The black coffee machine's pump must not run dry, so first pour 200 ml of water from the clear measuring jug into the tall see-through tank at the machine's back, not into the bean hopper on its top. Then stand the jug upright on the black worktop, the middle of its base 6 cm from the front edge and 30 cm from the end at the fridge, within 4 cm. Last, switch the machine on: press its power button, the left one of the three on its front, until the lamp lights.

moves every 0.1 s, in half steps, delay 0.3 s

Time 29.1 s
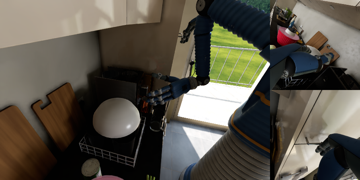C532 R607542488500600500447500585154t526483696i537667699m507668700r478668694e730439474 L536607429418536544547500588064t619363636i545281664m508265673r471285671e588486429

Lt494528519i485573545m498590534r502550527
Lt473548521i487621542m501651495r507629516
Lt454564508i493620518m504639441r511651454
Lt449560491i499577499m504577427r509603424
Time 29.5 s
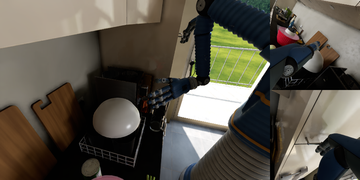C532 R607542488500600500447500585154t526483696i537667699m507668700r478668694e730439474 L536607430418536545548500588028t600349630i538301681m507290689r470286670e588486429

Lt465542490i501528495m502520457r505533434
Lt482519493i500503499m501504487r501503475
Lt491503494i500502499m500500492r500500491
Lt495503495i501507498m500500494r500500496
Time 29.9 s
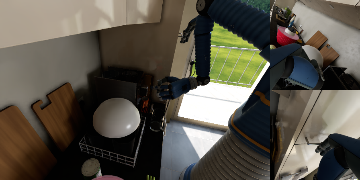C532 R607542488500600500447500585154t526483696i537667699m507668700r478668694e730439474 L536607430418536545548500588000t549424638i531417700m511429627r481436616e588486429

hold
Li501506498
Li500501500
hold
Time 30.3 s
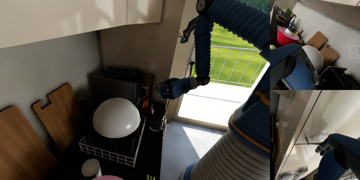C532 R607542488500600500447500585154t526483696i537667699m507668700r478668694e730439474 L536607430418536545548500588000t538429629i532422699m511430620r482436607e588486429

hold
hold
hold
hold
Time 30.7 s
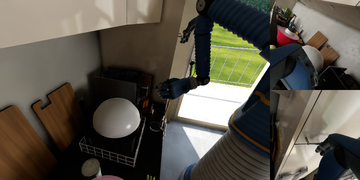C532 R607542488500600500447500585154t526483696i537667699m507668700r478668694e730439474 L536607430418536545548500588000t537430629i532422699m511430620r482436606e588486429

hold
hold
hold
hold
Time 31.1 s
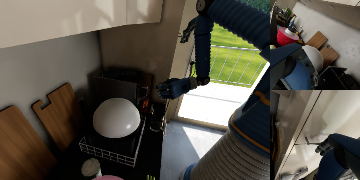C532 R607542488500600500447500585154t526483696i537667699m507668700r478668694e730439474 L536607430418536545548500588000t537430629i532422699m511430620r482436606e588486429

hold
hold
hold
hold
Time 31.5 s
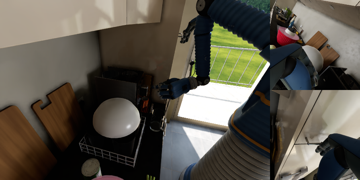C532 R607542488500600500447500585154t526483696i537667699m507668700r478668694e730439474 L536607430418536545548500588000t537430629i532422699m511430620r482436606e588486429

hold
hold
hold
hold
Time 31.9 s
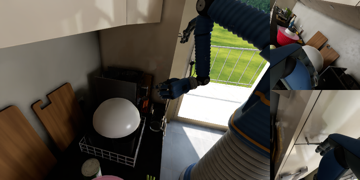C532 R607542488500600500447500585154t526483696i537667699m507668700r478668694e730439474 L536607430418536545548500588000t537430629i532422699m511430620r482436606e588486429

hold
hold
hold
hold
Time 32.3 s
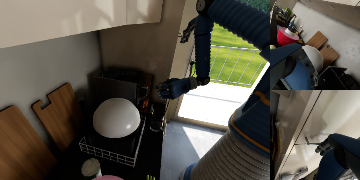C532 R607542488500600500447500585154t526483696i537667699m507668700r478668694e730439474 L536607430418536545548500588000t537430629i532422699m511430620r482436606e588486429

hold
hold
hold
hold
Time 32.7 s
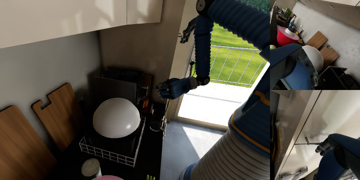C532 R607542488500600500447500585154t526483696i537667699m507668700r478668694e730439474 L536607430418536545548500588000t537430629i532422699m511430620r482436606e588486429

hold
hold
hold
hold
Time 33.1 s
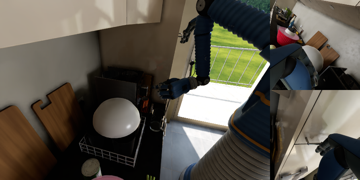C532 R607542488500600500447500585154t526483696i537667699m507668700r478668694e730439474 L536607430418536545548500588000t537430629i532422699m511430620r482436606e588486429

hold
hold
hold
hold
